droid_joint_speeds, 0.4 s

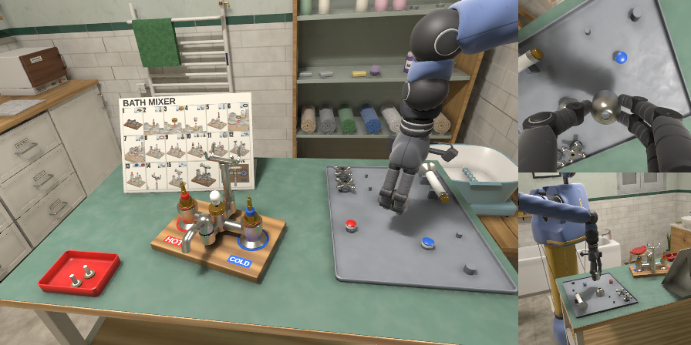R joints 110 57 -122 121 -72 1 33, 632 -366 93, 1 -1 -100, -47 88 -1, 40, tips 0 -32 176, 15 31 178, -15 30 177. Torso joints 707. Base. Camera 227 147 552, 78 -31 -54, -40 -91 -6

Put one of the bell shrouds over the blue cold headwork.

[0.07, -0.36, 0.16, -0.01, -0.05, 0.20, 0.36, 0.84, 0.000, 0.000, 0.000, 0.000, 0.000, 0.000, 0.000, 0.000, 0.000, -0.002, 0.000, 0.000, 0.000]
